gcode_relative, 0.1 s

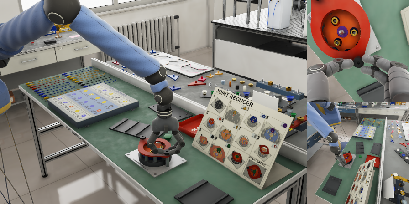R 75 -1011 76, 0 0 -100, 39 -92 0, 19, tips 0 -23 158, 15 20 161, -15 18 160. Base. Camera -1157 -1422 905, 85 32 -41, 32 -94 -6

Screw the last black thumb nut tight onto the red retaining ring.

G91 G1 X0.0 Y0.0 Z0.0 A0.0 B0.0 C0.0 S22.9
M100 (thumb) 0.0 -2.1 0.0
M100 (index) 0.0 1.6 0.2
M100 (middle) 0.0 1.4 0.1
